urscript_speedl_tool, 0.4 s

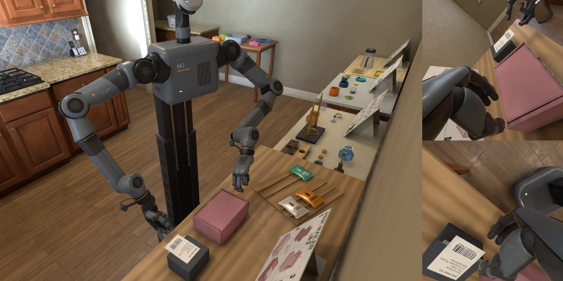R -190 862 716, 80 41 -44, -26 90 36, 40, tips 17 19 124, 26 75 125, 6 75 124, -13 41 67. L 121 806 890, 15 98 -15, 46 7 88, 32, tips 17 -22 123, 26 -71 125, 6 -71 124, -13 -40 66. Base. Camera 971, -1 54 84, 100 2 0

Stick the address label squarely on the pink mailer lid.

speedl(in_tool([0.052, 0.014, 0.006, 0.16, 0.27, -0.31]), a=5) # right
rq_move(149) # right
set_thumb([0.000, 0.000, 0.000]) # right
set_index([0.000, 0.000, 0.000]) # right
set_middle([0.000, 0.000, 0.000]) # right
set_ring([0.000, 0.000, 0.000]) # right
speedl(in_tool([0.000, 0.000, 0.000, 0.00, 0.00, 0.00]), a=5) # left
rq_move(170) # left
set_thumb([0.000, 0.000, 0.000]) # left
set_index([0.000, 0.000, 0.000]) # left
set_middle([0.000, 0.000, 0.000]) # left
set_ring([0.000, 0.000, 0.000]) # left
set_base([0.000, 0.000, 0.000])
